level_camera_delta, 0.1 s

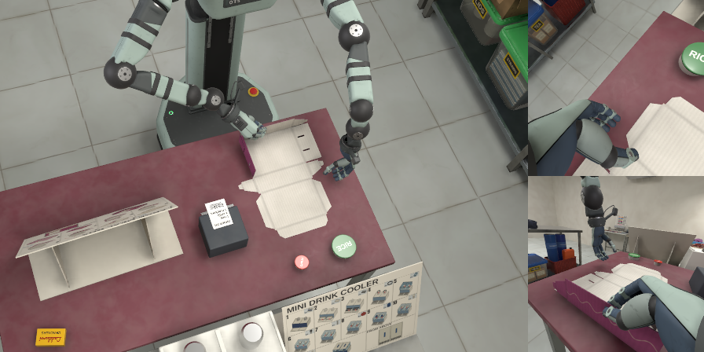R 191 1817 1049, 62 73 28, 49 -8 -87, 0, tips 15 34 104, 18 42 105, 7 41 105, -10 38 102. L 408 1810 896, -64 68 -35, -70 -71 -10, 48, tips 13 -9 104, 18 -70 105, 4 -70 105, -11 -70 102. Base. Camera 1876, 10 90 44, 99 -11 0

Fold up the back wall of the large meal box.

R502491504503503502500t503533480i498480488m497491495r501495498 L500500500500500500501t500500500m500500500r500500500 B500500500
